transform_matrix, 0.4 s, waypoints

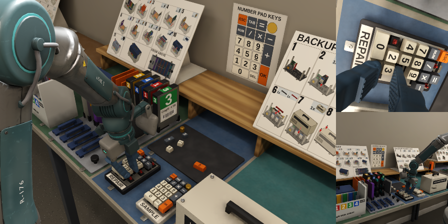R 411 240 46, 17 1 -99, 98 10 17, 17. Base. Camera 72 -344 699, 52 64 -57, 78 -63 0
matrix: -0.098 0.981 0.166 0.411 0.995 0.098 0.014 0.240 -0.002 0.166 -0.986 0.046; gripper: 0.017
base: 0.000 0.000 0.000

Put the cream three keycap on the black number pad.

matrix: -0.096 0.995 0.037 0.404 0.995 0.096 0.008 0.240 0.004 0.038 -0.999 0.053; gripper: 0.018
